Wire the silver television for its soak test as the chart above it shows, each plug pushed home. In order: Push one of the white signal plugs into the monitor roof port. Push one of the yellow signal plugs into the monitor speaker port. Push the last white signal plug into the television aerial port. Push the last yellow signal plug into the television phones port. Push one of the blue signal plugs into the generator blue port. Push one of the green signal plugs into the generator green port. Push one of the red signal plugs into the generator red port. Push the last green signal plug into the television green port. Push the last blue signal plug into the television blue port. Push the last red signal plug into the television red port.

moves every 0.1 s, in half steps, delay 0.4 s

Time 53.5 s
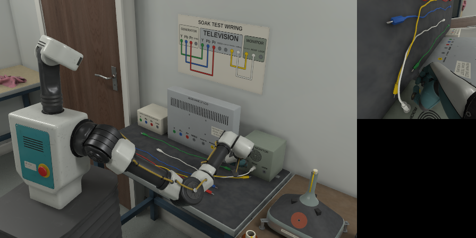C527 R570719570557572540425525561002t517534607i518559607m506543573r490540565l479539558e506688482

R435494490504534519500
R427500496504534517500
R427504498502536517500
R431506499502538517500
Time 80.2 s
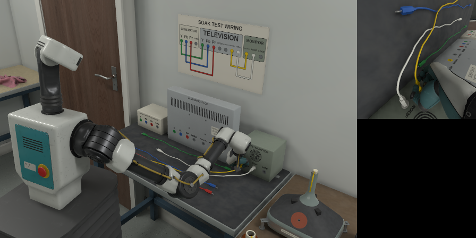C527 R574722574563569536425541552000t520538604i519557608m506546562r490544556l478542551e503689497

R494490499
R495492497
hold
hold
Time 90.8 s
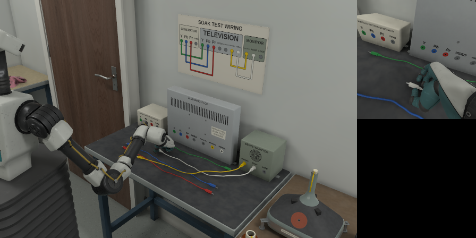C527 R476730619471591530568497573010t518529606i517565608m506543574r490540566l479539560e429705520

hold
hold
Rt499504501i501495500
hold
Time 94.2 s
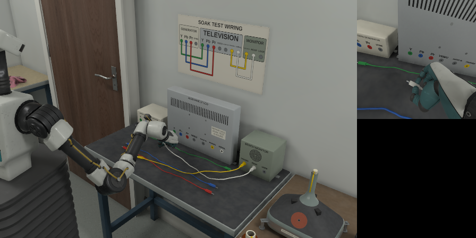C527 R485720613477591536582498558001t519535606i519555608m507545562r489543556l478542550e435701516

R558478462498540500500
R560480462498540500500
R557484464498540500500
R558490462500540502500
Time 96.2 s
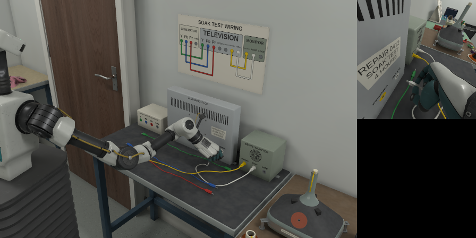C527 R542720585525591532578500438001t519535606i519555608m507545562r489543556l478542550e444688538

R503496507
R509496514
R512494519500500498500
R512494519
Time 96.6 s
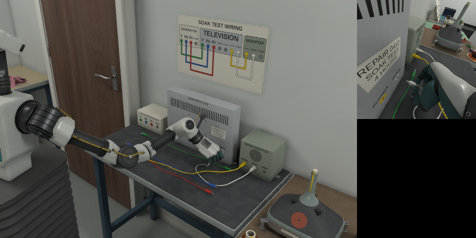C527 R542720585526591532578500437001t519535606i519555608m507545562r490543555l478543550e444688540

R510494519500500498500
R509494514
R506494510
R505494507
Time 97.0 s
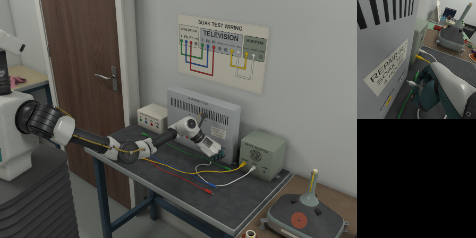C527 R545720589526591532578500437001t519535606i519555608m507545562r490543555l478543550e444684546

hold
Rt501513494i503486490l501499501
R499494504502500498500t502515492i504484488
R499490504t502518490i504482486
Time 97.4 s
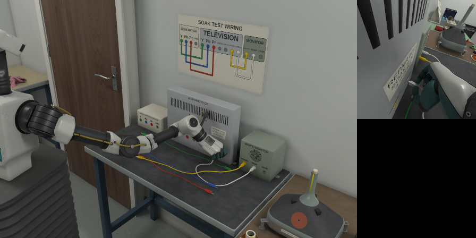C527 R547720591526591532578499437001t518535606i519555608m507545562r490543555l478543550e444681550

R499486504503500497500t503520488i505480483
R499482504505500497500t504522486i506478481
R499480504t504523485i506477480
R499478504503498497500
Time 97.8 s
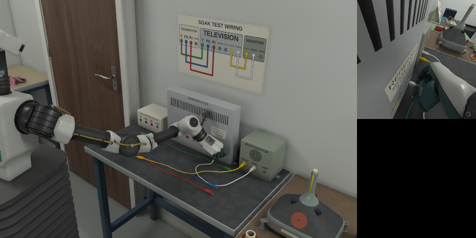C527 R547719591527591532578499437001t518535606i519555608m507545562r490543555l478542551e445680551

R499482504
R499488504503500497500
hold
hold
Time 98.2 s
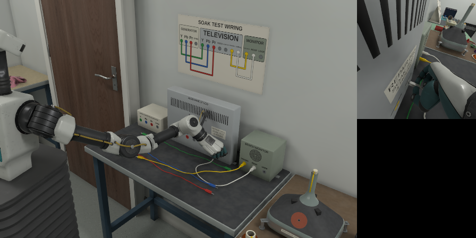C527 R548719591527590533578500437000t517535606i518556609m507545562r490543555l478542551e445681549

hold
hold
R500486508502506498500
R501482513501512496500
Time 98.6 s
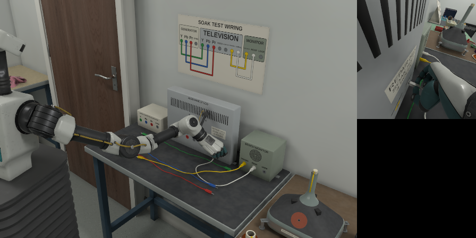C527 R548719592528590534577499437000t517535606i518556609m507545562r490543555l478542551e444681550

R500482516491508486500
R500486516481502473500
R497488514478500469500
R495488511479498467500
R497488512477498466500
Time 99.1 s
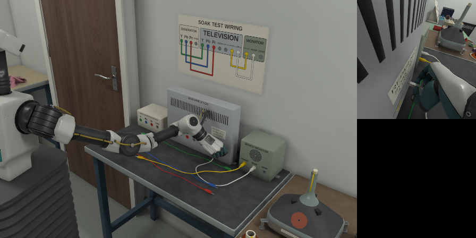C527 R548718592530590532575499433000t517535607i518556609m507545562r490543555l478542551e444679552

R497488514480498469500
R499488512498498489500
R502488511518496510500
R502486511528496523500
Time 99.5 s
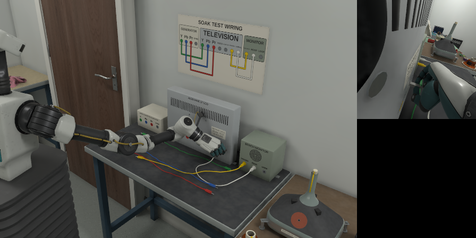C527 R549718592549586516571472435000t516535606i518556609m507545562r490543555l478542551e440682556

R502486511529498527500
R502486511530498529500
R502486511529498527500t507523483
R502486511519498517500t506523482i506477481
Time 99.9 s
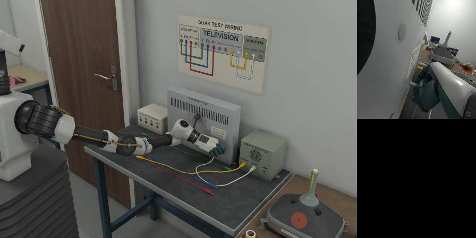C527 R549718592551584517570471435000t516535607i518556609m507545562r490543555l478542551e441682555

hold
R497490505
R492492500
hold
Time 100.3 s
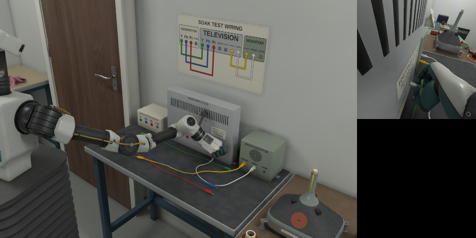C527 R549718593534588533573497432000t515535607i519556609m507545562r490543555l478542551e444679553

R494492501
R494492501
hold
Rt503518488i504482487
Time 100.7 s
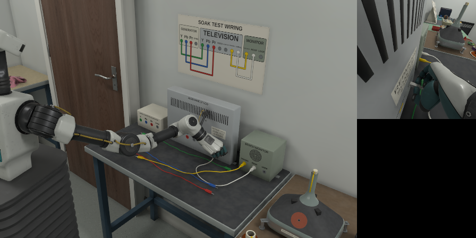C527 R549718593533588534574499432000t516535607i518556609m507545562r490543555l478542551e444681551

Rt501507496i501493496
Rt500499500i500501500
Rt500496500i500503500
Rt500494501i500505499
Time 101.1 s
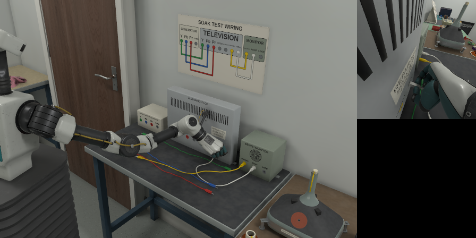C527 R548718593533588534574499432000t516535607i518556609m507545562r490543555l478542551e444681551

Rt501492500i499509499m500499505r500498504l500499504
Rt501496500i499507499m500499506r500499503l500499503
Rt501499499i499504499r500498507l501498506
R497494497m500500506r500499503l500499503
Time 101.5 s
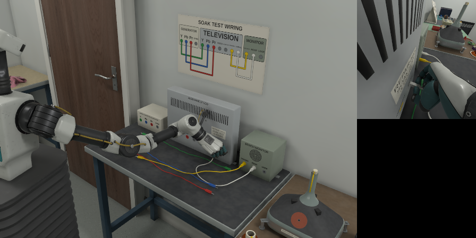C527 R548718593533588535574499433003t516533607i518558609m507545562r490543555l478542551e444681551

R495486497i500499500m500500506r500500502l500500503
R492478492r500500502l500500502
R484466482m500499503
R474460472
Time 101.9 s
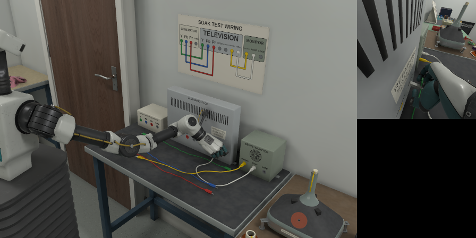C527 R548718593533588535574499433012t517528606i517565608m507544568r490541561l478540556e444681551

R458458468500494500500r500500502l501500501
R445466471500486500500r500500502l501500501
R436478486500474500500
R430488501498466500500
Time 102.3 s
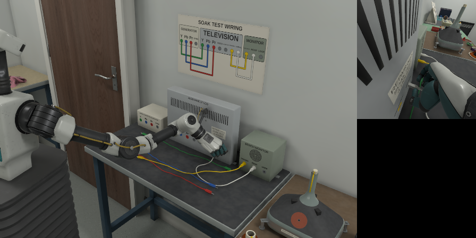C527 R546714591533588535574499433010t517529606i517565608m507544574r490541563l478539558e444685545

R426494510498460500500r500499501
R428496513498458500500
R428498513498458500500
R428498513498458500500
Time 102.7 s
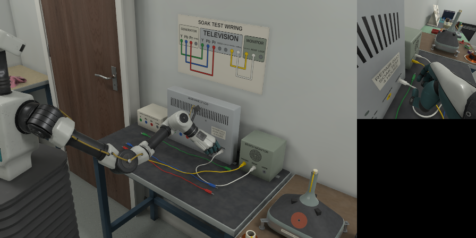C527 R535708587529588539582498443010t517529606i518565608m507543574r490541565l479539559e443692528

R428500513500458500500
R428500513500460500500
R428502513500460502500
R427502514498458502500
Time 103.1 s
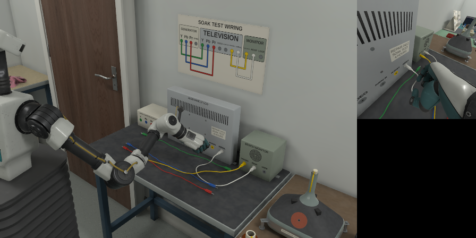C527 R520708589518588544595497469010t517529606i518565608m507543574r490540566l479539559e442694512

R429502515498458500500
R429500515500460500500
R429500513500460500500
R428502513498458500500
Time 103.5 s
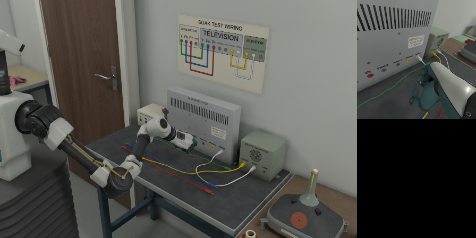C527 R504709592504589546600497497010t517529606i518565608m507543574r490540566l479539559e443691499

R428502513498458500500
R429502515498460500500
R429502515500460500500
R431506515500460500500
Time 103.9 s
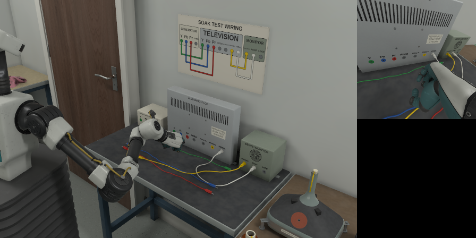C527 R489710595491589545596496526010t517529606i518565608m507543574r490540566l479539559e444684490

R442512512498460500500
R450520511498458500500
R459526511498458500500
R461528510498460500500
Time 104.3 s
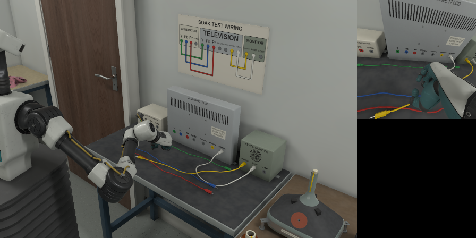C527 R474711597480590539585496553010t517529606i518565608m507543574r490540566l479539559e445681486

R463528508500462498500
R466528507500462498500
R472522506498470500500
R481514504498478500500
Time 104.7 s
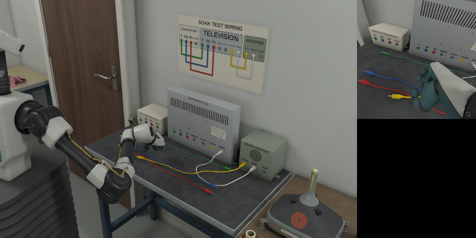C527 R464716599469590530565497576010t517529606i518565608m507543574r490540566l479539559e443685488

R489504502
hold
hold
R488512506500502500500
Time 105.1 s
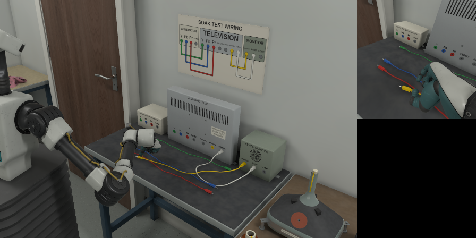C527 R457722600464591522545497589010t517529606i518565608m507543574r490540566l479539559e440690491

R481528510500504500500
R481534510500506500500
R490530506
R494522501
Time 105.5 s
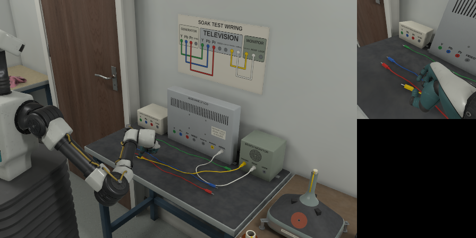C527 R457723600463591521543497590010t517529606i518565608m507543574r490540566l479539559e440690491

R495510495
R491502486
R487498477
R484496472
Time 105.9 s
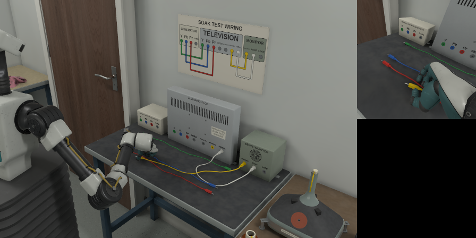C527 R454730602464591522546497589010t517529606i518565608m507543574r490540566l479539559e432700495

R483496474
R487494483
R496490491
R502478498
